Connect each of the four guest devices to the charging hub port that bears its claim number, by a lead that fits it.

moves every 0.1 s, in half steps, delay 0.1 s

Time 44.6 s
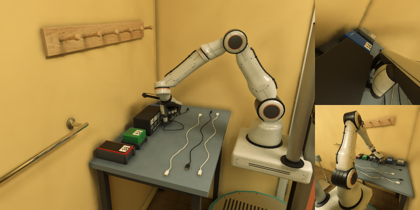C521 R512652571500600501538499592000t525554652i525582657m509564589r486560580l469559572e586529518

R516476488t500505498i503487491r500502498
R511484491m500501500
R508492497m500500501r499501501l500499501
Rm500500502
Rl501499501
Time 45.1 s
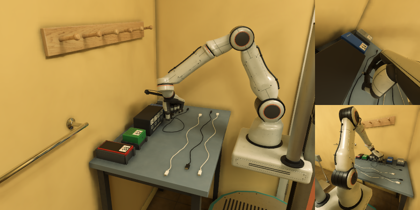C521 R515647568500600502538498593000t526553652i526582657m509565587r486561578l468560571e591526516

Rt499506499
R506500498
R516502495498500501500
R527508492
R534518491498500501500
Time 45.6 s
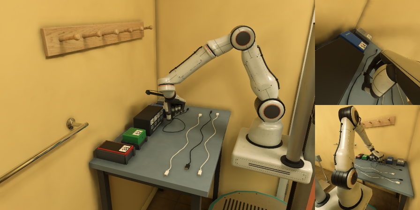C521 R517648568500600501538499593000t525553653i526582657m509565588r485561579l469559572e592526516

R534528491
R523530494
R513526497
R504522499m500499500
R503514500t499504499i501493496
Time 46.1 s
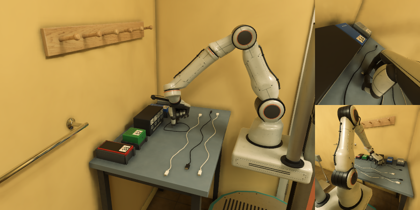C521 R523655566500600501538499593000t525552653i526582657m509565589r485561579l469559572e593525516

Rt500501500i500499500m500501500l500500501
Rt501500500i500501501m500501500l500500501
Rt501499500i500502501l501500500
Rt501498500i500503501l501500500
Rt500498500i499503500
